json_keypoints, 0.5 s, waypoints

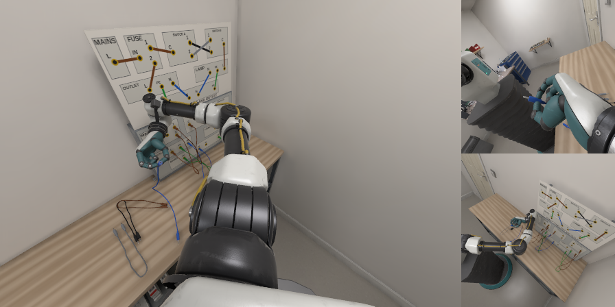R 269 -391 381, -71 59 -38, 64 76 0, 0, tips 18 35 106, 20 56 109, 7 45 63, -10 44 55, -22 42 50. Base. Head -83 43. Camera 1 -89 750, 9 -73 -68, -99 -13 0
{"arm": {"points": [353.5, -462.6, 426.6, 262.0, -399.1, 380.9, 275.1, -383.5, 380.8], "thumb": [17.9, 35.1, 106.3], "index": [20.1, 55.5, 108.5], "middle": [6.7, 45.4, 62.6], "ring": [-9.8, 43.8, 55.1], "little": [-22.0, 42.4, 50.2]}, "base": [0.0, 0.0, 0.000], "head": [-1.442, 0.745]}

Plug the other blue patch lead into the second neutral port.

{"arm": {"points": [354.8, -462.8, 426.3, 263.4, -399.2, 380.6, 276.3, -383.9, 380.5], "thumb": [18.9, 43.7, 101.9], "index": [20.7, 46.5, 103.2], "middle": [6.7, 45.3, 62.7], "ring": [-10.1, 43.3, 55.6], "little": [-21.7, 42.4, 50.2]}, "base": [-27.2, -27.0, -0.025]}
